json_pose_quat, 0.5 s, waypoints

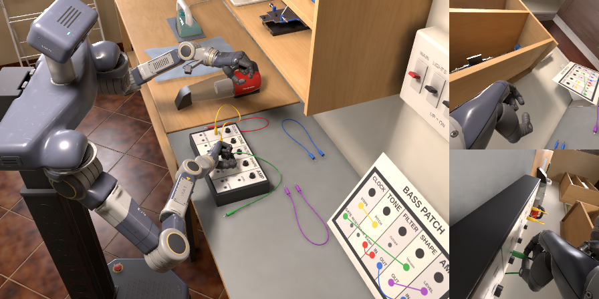R 470 160 940, 88 25 -40, -27 96 1, 0, tips 16 40 103, 19 53 107, 7 45 62, -10 43 56, -22 42 51. L 516 305 1167, 68 -30 -67, -61 28 -74, 8, tips 18 -30 107, 18 -64 108, 6 -43 74, -10 -41 66, -21 -39 60. Base. Camera 489 -1014 2053, -4 74 -67, 100 2 -3
{"right": {"position": [0.470, 0.160, 0.940], "rotation": [0.543, -0.111, 0.829, 0.076], "gripper": 0.000, "thumb": [0.016, 0.040, 0.103], "index": [0.019, 0.053, 0.107], "middle": [0.007, 0.045, 0.062], "ring": [-0.010, 0.043, 0.056], "little": [-0.022, 0.042, 0.051]}, "left": {"position": [0.516, 0.305, 1.167], "rotation": [0.222, -0.495, 0.768, -0.340], "gripper": 0.008, "thumb": [0.018, -0.030, 0.107], "index": [0.018, -0.064, 0.108], "middle": [0.006, -0.043, 0.074], "ring": [-0.010, -0.041, 0.066], "little": [-0.021, -0.039, 0.060]}, "base": [0.000, 0.000, 0.000]}

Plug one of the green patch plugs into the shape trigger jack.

{"right": {"position": [0.472, 0.156, 0.929], "rotation": [0.542, -0.111, 0.830, 0.071], "thumb": [0.021, 0.059, 0.091], "index": [0.024, 0.032, 0.091], "middle": [0.007, 0.045, 0.063], "ring": [-0.011, 0.042, 0.056], "little": [-0.021, 0.041, 0.051]}, "left": {"position": [0.516, 0.304, 1.166], "rotation": [0.221, -0.495, 0.768, -0.340], "index": [0.018, -0.063, 0.108]}, "base": [0.000, 0.000, -0.001]}
